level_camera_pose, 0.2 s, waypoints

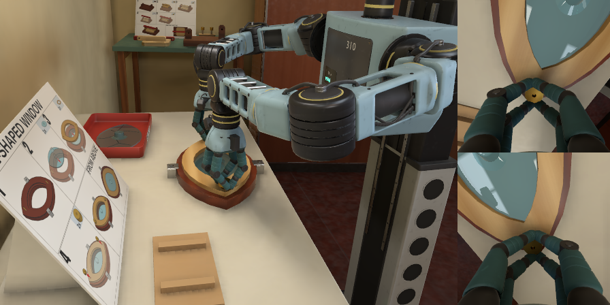R -44 437 1121, 0 100 0, -97 0 24, 0, tips 20 -3 129, 19 6 131, -19 6 131, -19 -1 129. L 3 438 838, 0 100 0, 87 0 49, 0, tips 19 3 130, 19 -7 130, -19 -4 130, -19 6 131. Base. Camera 493, 1 40 92, 100 -3 0
R489609530500600500403500524000t500500500i500500500m500500500r500500500 L501609459500600500587500549000t500500500i500500500m500500500r500500500 B500500500

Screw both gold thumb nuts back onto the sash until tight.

R490609530500600500434500575000t499513493i500475485m500475485r500520487 L501609459500600500600500490000t499488494i500520489m500518489r500480489
